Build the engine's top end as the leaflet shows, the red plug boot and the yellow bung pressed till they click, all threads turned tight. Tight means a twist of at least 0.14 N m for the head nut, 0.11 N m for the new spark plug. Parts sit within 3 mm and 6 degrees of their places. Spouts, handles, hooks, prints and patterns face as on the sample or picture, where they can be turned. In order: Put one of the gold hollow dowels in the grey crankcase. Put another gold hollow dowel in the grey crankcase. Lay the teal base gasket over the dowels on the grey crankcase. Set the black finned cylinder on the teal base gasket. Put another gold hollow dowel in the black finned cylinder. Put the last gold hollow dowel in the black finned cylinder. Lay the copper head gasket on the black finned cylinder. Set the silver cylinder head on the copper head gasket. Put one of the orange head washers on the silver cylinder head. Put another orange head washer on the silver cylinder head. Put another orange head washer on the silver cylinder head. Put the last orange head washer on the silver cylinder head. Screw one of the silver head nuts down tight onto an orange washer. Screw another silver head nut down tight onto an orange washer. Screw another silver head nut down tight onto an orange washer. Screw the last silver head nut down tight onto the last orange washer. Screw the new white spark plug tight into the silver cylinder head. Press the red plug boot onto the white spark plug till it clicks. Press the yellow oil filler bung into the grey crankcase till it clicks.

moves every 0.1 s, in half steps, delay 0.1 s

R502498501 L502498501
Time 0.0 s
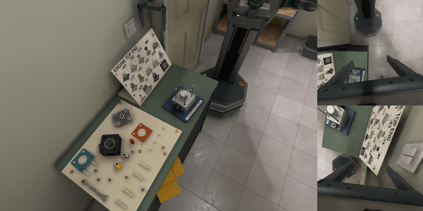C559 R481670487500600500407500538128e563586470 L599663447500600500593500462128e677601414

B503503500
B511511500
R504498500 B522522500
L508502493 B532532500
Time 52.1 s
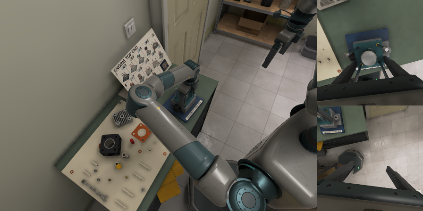C559 R631670411500600500579500562128e599553349 L528730395501600500564500577104e476635334

hold
L502502496500500500515
hold
hold
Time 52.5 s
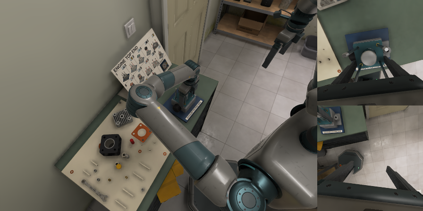C559 R631670411500600500579500562128e599553349 L528730395500600500564500577108e476635334

hold
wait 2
L499480497
L499458497
L501420498
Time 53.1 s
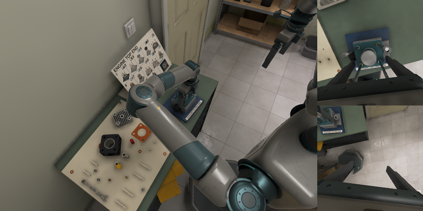C559 R631670411500600500579500562128e599553349 L528730395500600500564500577119e476635334

L501392498
L501370498
L495364496500502500500
L482370487500510500500
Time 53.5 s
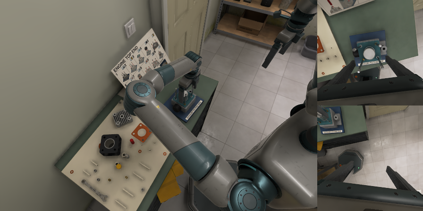C559 R631670411500600500579500562128e599553349 L528713395500600500564500577119e476625331

L465384475500522500500
L446416464500534500500
L434448457498542499500e457484441
L427478454498546499500
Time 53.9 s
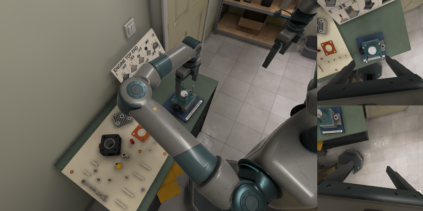C559 R631670411500600500579500562128e599553349 L523693392500600501572500569119e473615324

L425496453500546500500
L424508450500546500500
L426514451500548500500
L425518453499548502500
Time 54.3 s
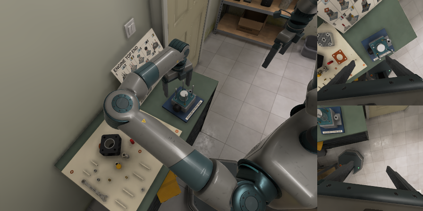C559 R631670411500600500579500562128e599553349 L508691383501600500590499543119e461617310

L425520453499548502500
L425522453499548502500
L425522453500548500500
L425520453500548500500e465526436
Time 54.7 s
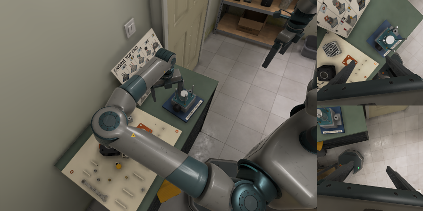C559 R631669411500600500579500562128e599553349 L496694376500600500598500518119e455621302

L425520453500546500500e469524438
L427522452500546500500e472522437
L427522454500548500500
L427520454499548502500
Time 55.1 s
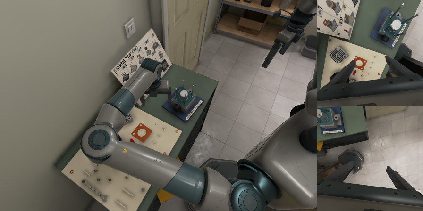C559 R631669411500600500579500562128e599553349 L481699367501600500599499486119e448627287

L425520453499548502500
L425520453499548502500
L425520453500548500500
L427520454500548500500
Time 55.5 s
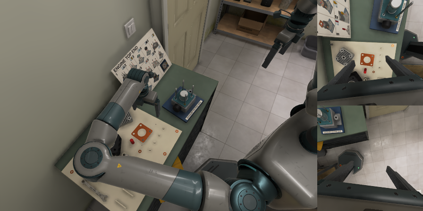C559 R631669411500600500579500562128e599553349 L469702360500600500592500461119e445631278

L427520454500548500500
L427520454499548502500
L427520454501548503500e493516448
L427520454501548503500
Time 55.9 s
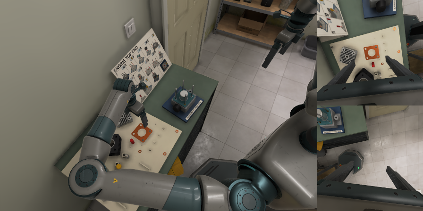C559 R631669411500600500579500562128e599553349 L456706352501600500577499436119e443635268

L427520454500546500500
L425520453500546500500
L427520454499548502500
L427522454499548502500
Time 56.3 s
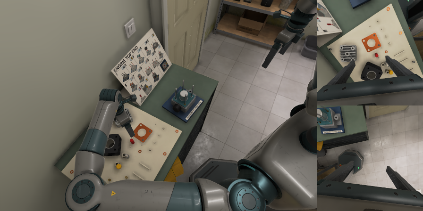C559 R631669411500600500579500562128e599553349 L442710344501600500555500417119e442638259

L427522454499548502500
L427526454499548502500
L428530454499548502500e500516476
L435538460500544500500e501514478
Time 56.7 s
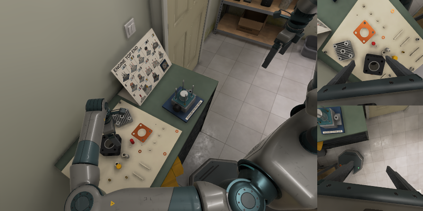C559 R631669411500600500579500562128e599553349 L429715336500600500529500404119e442642252

L444546464500536500500
L464548477502524501500
L483542488501512503500
L497526497
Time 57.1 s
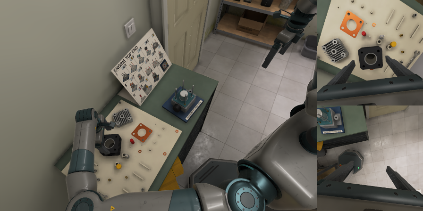C559 R631669411500600500579500562128e599553349 L418724329501600500505500400119e442645248

L503512499
hold
hold
hold
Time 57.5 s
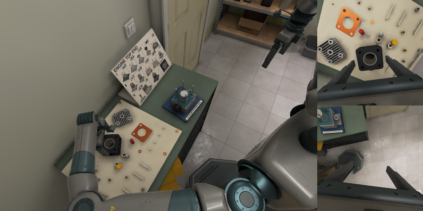C559 R631669411500600500579500562128e599553349 L417727329500600500504500400119e442646248

hold
hold
L505496502
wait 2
L503496499
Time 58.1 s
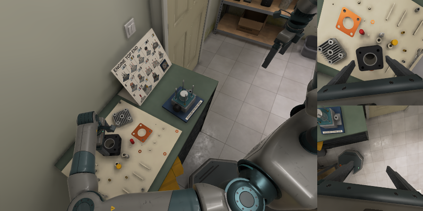C559 R631669411500600500579500562128e599553349 L418727329500600500504500400119e442646248

hold
hold
L504508500500502500500
L505520498500504500500
L505534498
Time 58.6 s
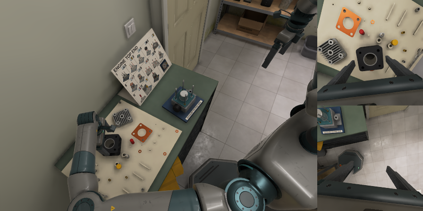C559 R631669411500600500579500562128e599553349 L418727329500600500504500400119e442646248

L503542499
L502544501500502500500
L503540499
L503532499
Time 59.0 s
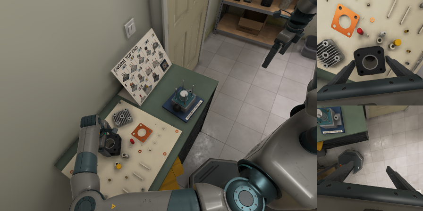C559 R631669411500600500579500562128e599553349 L418736329500600500502500400119e442650249

L503520499
L503510499
hold
hold
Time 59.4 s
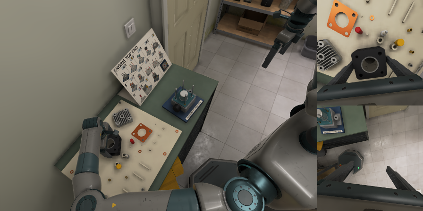C559 R631669411500600500579500562128e599553349 L418739329500600500502500400119e442651249

hold
L504496502500500500460
L504496502500500500460
L502496501500500500460
L503496499500500500490
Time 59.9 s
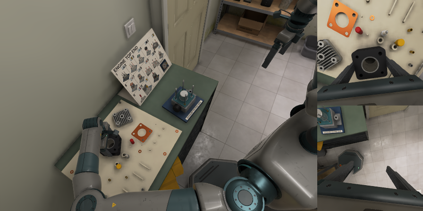C559 R631669411500600500579500562128e599553349 L418739329500600500502500400104e442651250

L503494499500500500490
L503480499500500500490
L503460499
L504422502
L507384503501498503500e501452498
L517356510501492503500
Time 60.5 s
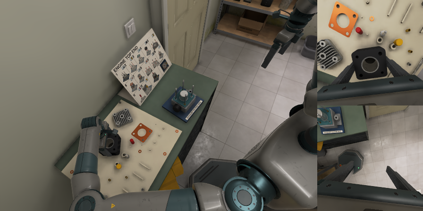C559 R630669411500600500579500562128e599553349 L418733329501600500502500400104e442648248

L530354516501484503500
L546366530500472500500
L560388538500464500500
L568410544500458500500
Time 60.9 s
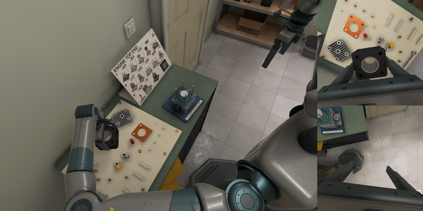C559 R631669411500600500579500562128e599554349 L422712331500600500511500401104e442641248

L573426546500456500500
L573442546500454500500
L573450546502454501500e503472547
L573456546502454501500e504472546
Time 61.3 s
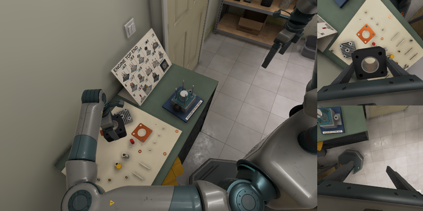C559 R631669411500600500579500562128e599554349 L433700339500600500537500407104e442635255

L574458545500456500500e505470546
L574460545500456500500e507476553
L573462546500456500500e508474554
L573462546502454501500e510474555
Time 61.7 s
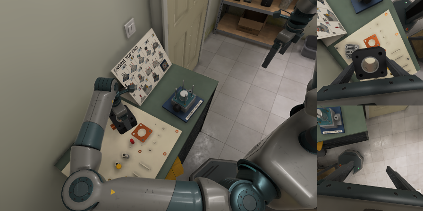C559 R631669411500600500579500562128e599553349 L445695347500600500561500421104e443630262

L573464546500454500500e512472556
L574466545500454500500e514472557
L573468546500454500500e515474559
L574472545502454501500e517472558
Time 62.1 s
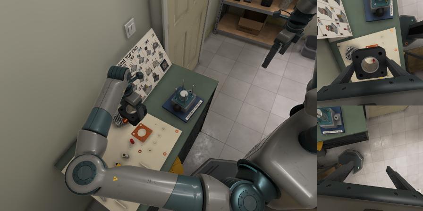C559 R631669411500600500579500562128e599553349 L458690356500600500581500441104e445626272

L574474545500456500500e518478561
L572474544500456500500e521476560
L573474546500456500500e524476564
L573478546502454501500e526472560
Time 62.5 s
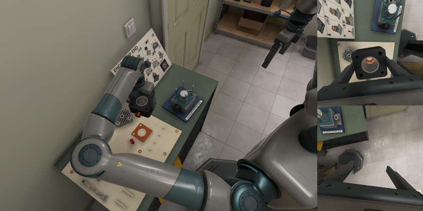C559 R631669411500600500579500562128e599553349 L470687364500600500594500466104e448622282

L573480546502454501500e528478565
L572482544500454500500e529476562
L572484544500456500500e532480565
L572486544500456500500e535480564
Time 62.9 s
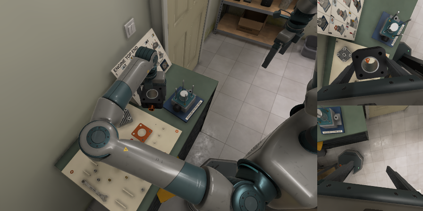C559 R631669411500600500579500562128e599553349 L482685372500600500600500493104e453618292

L572488546502454501500e536482565
L572490544502454501500e539480564
L572492544500454500500e541482565
L572492544500456500500e544484564
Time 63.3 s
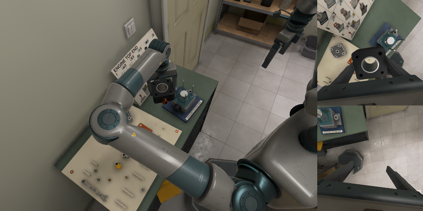C559 R631669411500600500579500562128e599553349 L494684380500600500598500521104e459614303

L572492544500454500500e544486562
L572494544502454501500e547486561
L572496544502454501500e550486560
L572498544502456501500e552490561
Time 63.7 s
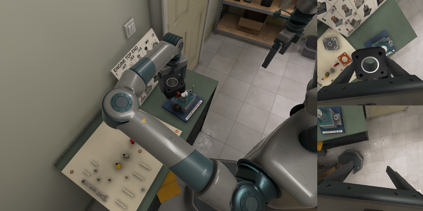C559 R631670411500600500579500562128e599553349 L507685388500600500588500548104e466611314

L571500543500456500500e554492560
L565508540500458500500e550498555
L555518534500464500500e544504548
L537526521503478499500e526512534
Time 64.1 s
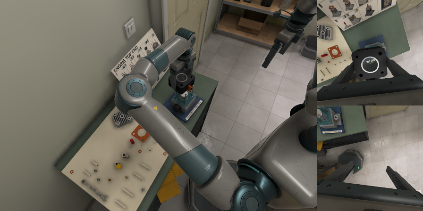C559 R631670411500600500579500562128e599553349 L519687396500600500571501570104e475610324

L518526508e511516520
L505516498e500514509
L500502496500500500500e500508504
Le501504503
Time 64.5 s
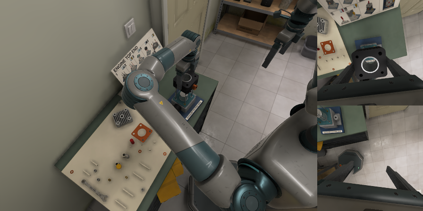C559 R631670411500600500579500562128e599553349 L524693400500600500564500577104e478612329

hold
hold
hold
hold
L499490493
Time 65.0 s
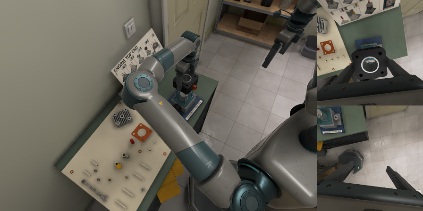C559 R631670411500600500579500562128e599553349 L524693400500600500564500577104e478612329

hold
L499490493
hold
hold
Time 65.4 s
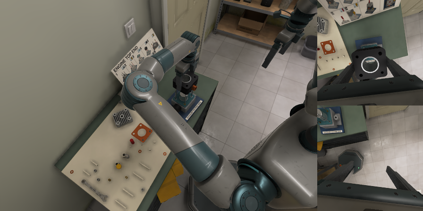C559 R631670411500600500579500562128e599553349 L523693399500600500564500577104e478612328

hold
L501496498
L501502498
L502506496
L502506496
L502506496
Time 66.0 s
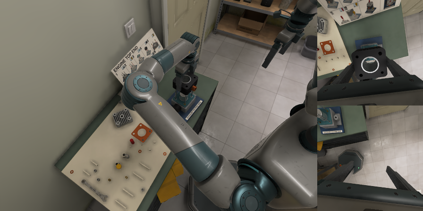C559 R631670411500600500579500562128e599553349 L523695399500600500564500577104e478613329

L502504496
L502500496
hold
hold
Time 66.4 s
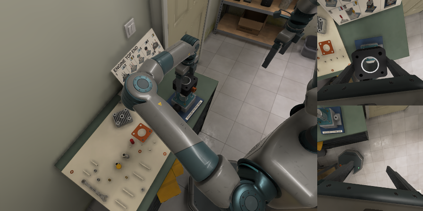C559 R631670411500600500579500562128e599553349 L523697399500600500564500577104e478614329

hold
L502504496
L502518496
L502536496
L501544498
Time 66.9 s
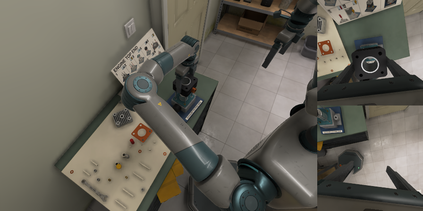C559 R631670411500600500579500562128e599553349 L523699399500600500564500577104e477615329

L501548498
L502548496
L502548496e501532513
L502546496e501528512
